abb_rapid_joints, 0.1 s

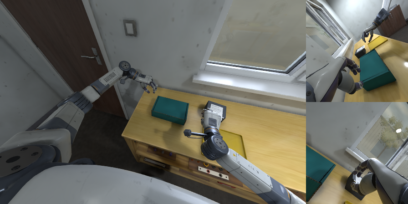R joints 22 45 -58 130 -30 -74 76, 513 -162 133, 62 -4 -78, 78 -5 62, 22, tips 15 29 124, 24 66 126, 6 66 125, -10 40 66, -21 39 59. L joints 56 40 -49 67 116 -74 -74, 613 181 152, 3 -38 -93, -8 92 -38, 26, tips 15 -26 125, 24 -67 126, 6 -67 125, -10 -41 66, -21 -39 59. Torso joints 720. Base. Camera 125 22 629, 63 19 -75, 29 -96 0
T_ROB_R: MoveAbsJ [21.6,44.6,-57.6,129.7,-30.1,-74.0,76.3], vmax, fine, tool0;
T_ROB_R: g_MoveTo 22.2;
T_ROB_R: Set_thumb [15.0,28.6,124.1];
T_ROB_R: Set_index [23.8,65.8,125.6];
T_ROB_R: Set_middle [6.3,65.9,125.1];
T_ROB_R: Set_ring [-9.7,40.2,65.8];
T_ROB_R: Set_little [-21.2,39.4,59.0];
T_ROB_L: MoveAbsJ [55.7,39.5,-49.3,67.1,115.9,-73.6,-74.3], vmax, fine, tool0;
T_ROB_L: g_MoveTo 26.0;
T_ROB_L: Set_thumb [14.6,-25.9,124.6];
T_ROB_L: Set_index [24.0,-67.1,125.6];
T_ROB_L: Set_middle [6.5,-66.7,124.8];
T_ROB_L: Set_ring [-9.8,-40.5,66.1];
T_ROB_L: Set_little [-21.3,-38.9,59.3];
Set_torso [720.0];
Set_base [0.0,0.0,0.0];

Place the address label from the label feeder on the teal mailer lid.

T_ROB_R: MoveAbsJ [15.7,49.1,-56.6,126.3,-45.4,-70.5,87.8], vmax, fine, tool0;
T_ROB_R: g_MoveTo 25.9;
T_ROB_R: Set_thumb [14.9,25.9,124.6];
T_ROB_R: Set_index [24.1,67.1,126.0];
T_ROB_R: Set_middle [6.3,67.0,125.8];
T_ROB_R: Set_ring [-9.7,40.1,66.6];
T_ROB_R: Set_little [-21.0,39.4,59.3];
T_ROB_L: MoveAbsJ [55.8,39.4,-49.4,66.9,115.9,-73.7,-74.4], vmax, fine, tool0;
T_ROB_L: g_MoveTo 25.9;
T_ROB_L: Set_thumb [14.5,-25.2,124.6];
T_ROB_L: Set_index [24.0,-67.0,125.6];
T_ROB_L: Set_middle [6.5,-66.8,124.8];
T_ROB_L: Set_ring [-9.8,-40.6,66.5];
T_ROB_L: Set_little [-21.1,-38.9,59.4];
